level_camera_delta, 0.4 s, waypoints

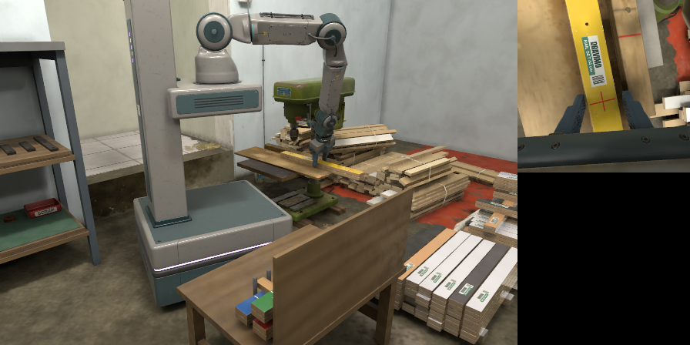R 261 500 1583, -2 92 39, 80 -22 56, 50. Base. Camera 831, 0 33 94, 100 1 0

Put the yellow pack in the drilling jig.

R518500517501500500500 B500500500
